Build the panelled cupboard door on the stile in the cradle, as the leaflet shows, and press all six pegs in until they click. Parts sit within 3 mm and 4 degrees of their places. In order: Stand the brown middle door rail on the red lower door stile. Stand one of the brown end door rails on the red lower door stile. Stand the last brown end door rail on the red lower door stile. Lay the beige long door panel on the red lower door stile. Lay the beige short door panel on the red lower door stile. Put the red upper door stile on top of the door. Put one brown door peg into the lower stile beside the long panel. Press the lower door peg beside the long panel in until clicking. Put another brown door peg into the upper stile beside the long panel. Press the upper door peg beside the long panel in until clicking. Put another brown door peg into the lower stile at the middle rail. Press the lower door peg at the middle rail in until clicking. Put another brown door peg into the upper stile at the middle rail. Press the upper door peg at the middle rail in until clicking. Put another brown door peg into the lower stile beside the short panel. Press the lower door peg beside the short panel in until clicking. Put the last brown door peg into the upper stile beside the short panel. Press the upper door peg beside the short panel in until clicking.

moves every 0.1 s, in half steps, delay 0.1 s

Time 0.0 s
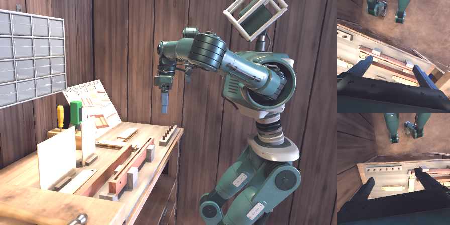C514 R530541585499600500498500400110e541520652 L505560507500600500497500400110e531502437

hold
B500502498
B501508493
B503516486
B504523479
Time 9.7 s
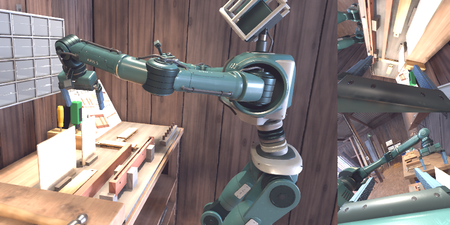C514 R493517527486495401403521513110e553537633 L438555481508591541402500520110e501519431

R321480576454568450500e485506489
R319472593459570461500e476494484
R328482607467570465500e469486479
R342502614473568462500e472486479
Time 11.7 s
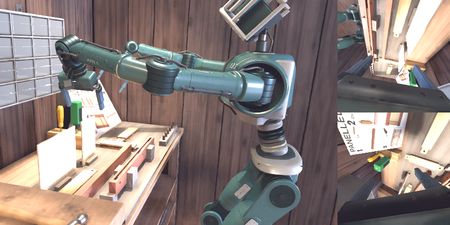C514 R436551587457586472587547510110e532522613 L438555481508591541402500520110e501519431

R553512516478528456500e495490494
R546506514482524463500e497494497
R539500512484520469500e502492499
R533498508487516472500
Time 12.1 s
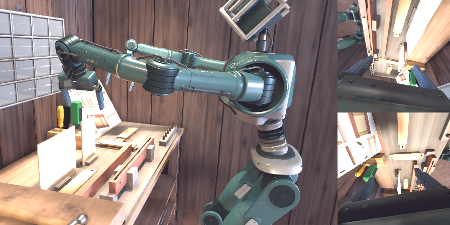C514 R446553590478591464597518487110e532520612 L438555481508591541402500520110e501519431

R528496505489512478500
R521496503493508485500
R514498504495506488500
R507500502
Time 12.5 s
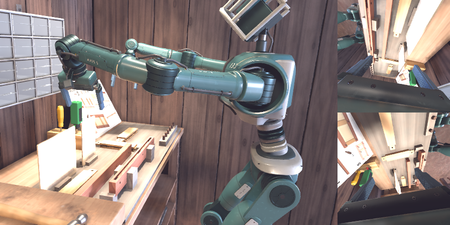C514 R452553591488590459597503478110e532519612 L438555481508591541402500520110e501519431

hold
hold
L504538499500500500460
L509578498499500498460e509532477
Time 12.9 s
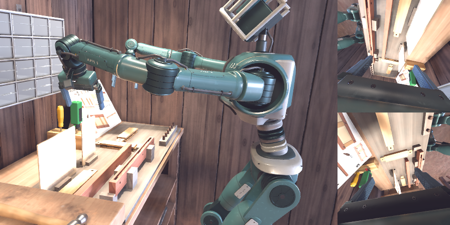C514 R452553591490590458597501477110e532519611 L438556481508591541402500520110e501519431

L512596495499500498460e509538474
L512592498500500500461e507538478
L509594498
L502592499
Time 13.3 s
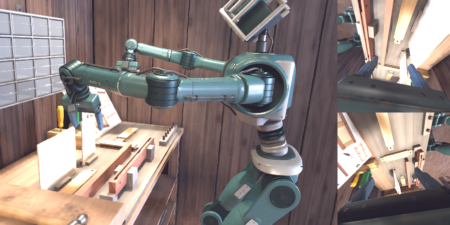C514 R452553591490590458597501477110e532519611 L440576481509591540402501520079e503527427

L490590501
L481590506
L484592506500502500500
L490590503e493532535
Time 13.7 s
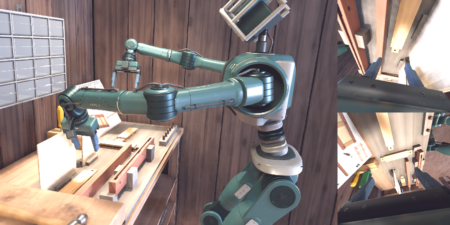C514 R452553591490590458597501477110e532519611 L438596481509591540402501520062e502536429

L494572500e496526527
L497548500
L500528500
L500514500
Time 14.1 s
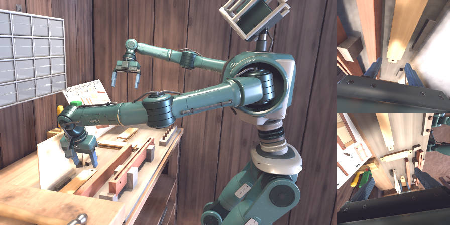C514 R452553591490590458597501477110e532518612 L437609481510591540402501521062e501543435

hold
L500500500
hold
hold
L499532498499500498500
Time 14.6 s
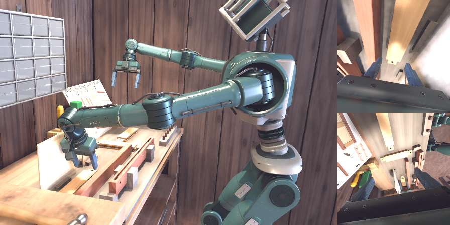C514 R452553591490590458597501477110e532519612 L437610481509591540402501521062e501544436

L500560497
L502556499
L499532498
L500516500
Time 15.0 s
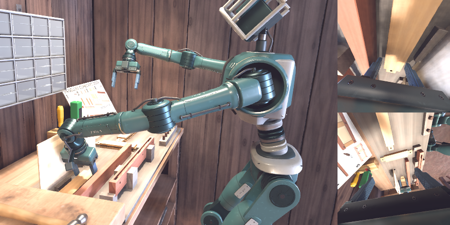C514 R452553591490590458597501477110e532519612 L437620481510591540402502521062e501548440

L498508501
hold
hold
hold
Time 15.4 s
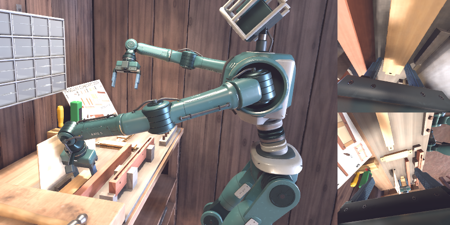C514 R452553591490590458597501477110e532519612 L437621481510591540402502521062e501549442

L500500500500500500460
L500500500500500500460
L500500500500500500460
L500500500500500500460
L502500499500500500490
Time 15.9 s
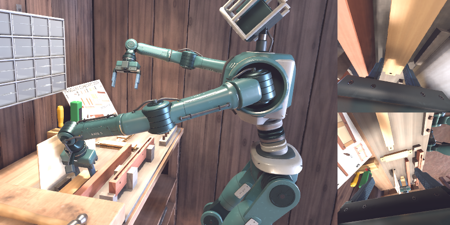C514 R452553591490590458597501477110e532519612 L437621481510591540402502521050e501549442

L500500500500500500490
L500500500500498500490
hold
L500500500500500500500
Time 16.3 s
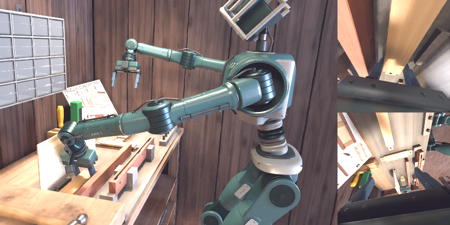C514 R452553591490590458597501477110e532519612 L437621481510591540402502521050e501550442

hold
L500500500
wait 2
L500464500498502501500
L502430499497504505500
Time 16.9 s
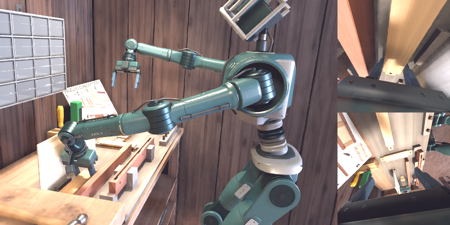C514 R452553591490590458597501477110e532519612 L437621481510591540402502521049e501550442

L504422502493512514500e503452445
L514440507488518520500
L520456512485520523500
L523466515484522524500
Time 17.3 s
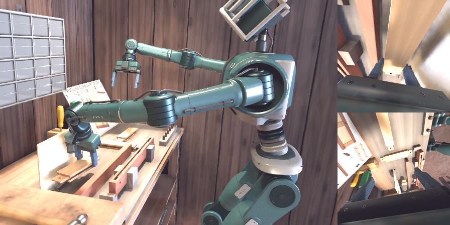C514 R452553591490590458597501477110e532519611 L439607482502594533405492530050e502541431

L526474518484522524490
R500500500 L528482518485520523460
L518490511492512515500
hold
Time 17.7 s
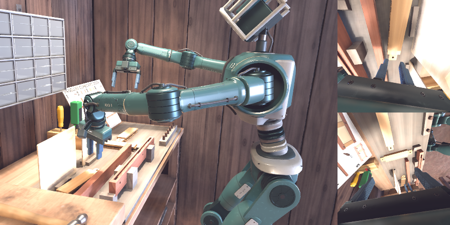C514 R452553591490590458597501477110e532519611 L445601486490597523413480546025e505536424

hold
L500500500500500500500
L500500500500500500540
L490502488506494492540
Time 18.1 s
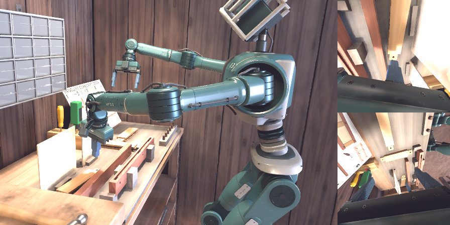C514 R452553591490590458597501477110e532519612 L445601486489597522414480546000e505535423

L478504474513484481540
L473506465515480474540
L472506464515480474540
L474510470516480476536
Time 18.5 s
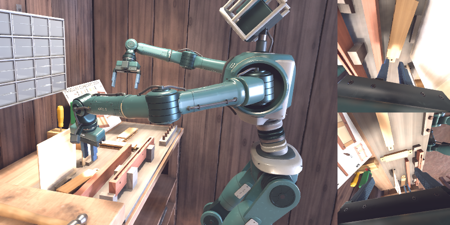C514 R452553591490590458597501477110e532519612 L440602480500595530407489535030e504537425

L481520477516480476500
L490530488511484482500
L496538495505492490500
L500530500
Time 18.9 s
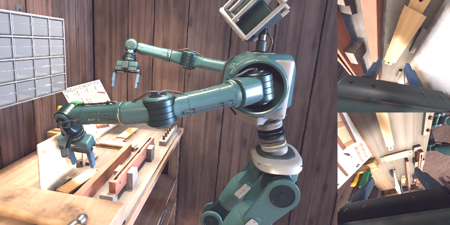C514 R452553591490590458597501477110e532519612 L437607476509591540402501522061e502542432

L500518500
hold
hold
hold
L499532498
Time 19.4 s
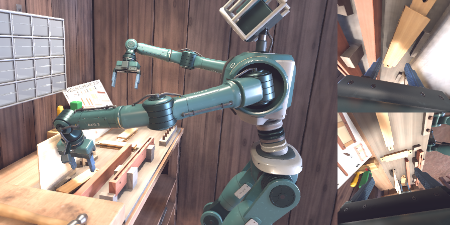C514 R452553591490590458597501477110e532519612 L437610476510591540402501522061e502544434

L499562498
L500558500
L498532501501500502500
L498514501
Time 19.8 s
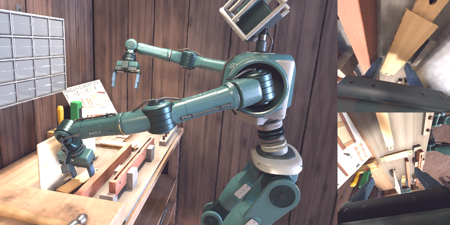C514 R452553591490590458597501477110e532519612 L437619476510591540402501522061e502549439

L500508500
L500504500
hold
hold
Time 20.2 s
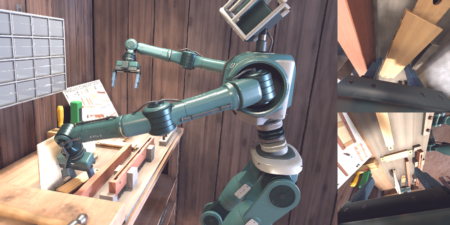C514 R452553591490590458597501477110e532519612 L436622476510591541402501522061e502550440

L500500500500498500460
L500500500500498500460
L500500500500500500460
L500500500500500500460
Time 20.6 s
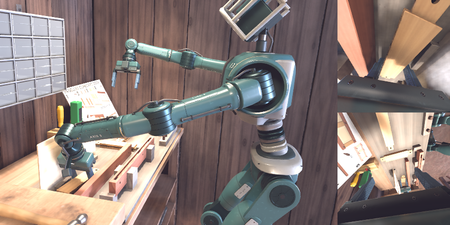C514 R452553591490590458597501477110e532519612 L436622476509591541402501521050e502550440

L500500500500500500490
L500500500500500500490
L500500500500500500490
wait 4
L500464500498502501500
L500428500497504505500e501456452
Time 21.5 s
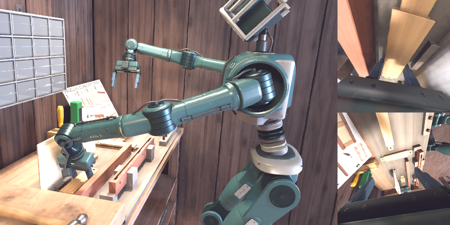C514 R452553591490590458597501477110e532519612 L437621476510591540402501521049e502550440

L505416503492510512500
L515430508487518519500
L519446513484522524500
L524458516484522524500
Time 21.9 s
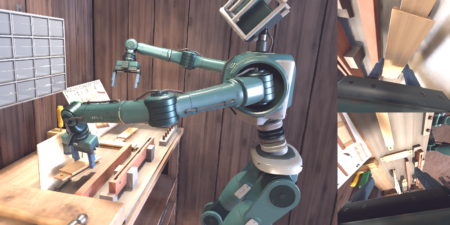C514 R452553591490590458597501477110e532519612 L438605477502594533405492531049e503541429

L528466521484522524500
L529472522485522526500
L531476524485520526500
L532476525484520524500
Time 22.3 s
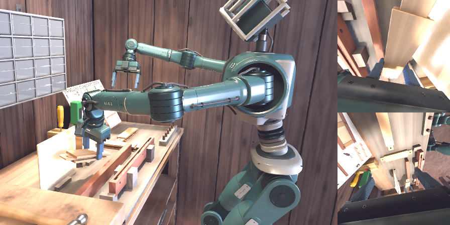C514 R452553591490590458597501477110e532519612 L444599481488597522415479547049e506535421

L534476524484522524500e505476488
L532476525485522523500e503478492
L532478525485522523500e500478497
L530478527484520524500e500482500
